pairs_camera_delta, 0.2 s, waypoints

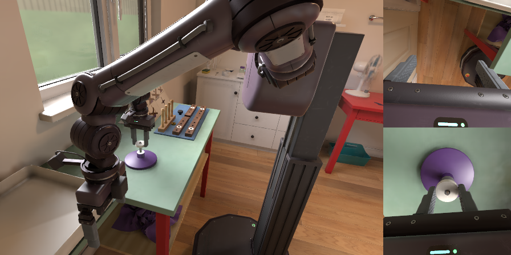R -210 61 905, -7 89 45, -97 -17 19, 40. L -184 201 492, -6 89 45, 16 -44 88, 110. Base. Camera 568, 7 -89 -45

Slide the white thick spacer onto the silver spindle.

R: position x=+0 y=+4 z=+2 grip=-10 | L: position x=+0 y=+0 z=+0 rotation rx=+0.0 ry=+0.0 rz=-0.1
